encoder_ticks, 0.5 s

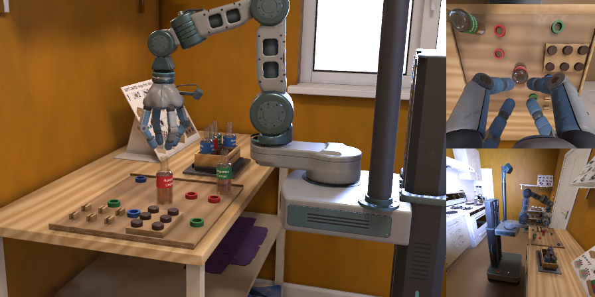R joints 0 -11 -5 121 0 63 -36, 509 52 988, 0 0 -100, 69 72 0, 37, tips 0 -28 157, 28 0 158, 0 28 158, -28 0 157. Torso joints 571. Base. Camera -69 1365 1331, 29 -93 -25, -95 -30 1
2051,1926,1995,3430,2046,2764,1643,37,0,-28,157,28,0,158,0,28,158,-28,0,157,571,0,0,2048

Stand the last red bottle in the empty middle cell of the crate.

2054,1925,2031,3477,2045,2680,1641,37,0,-28,157,28,0,158,0,28,158,-28,0,157,571,0,0,2048
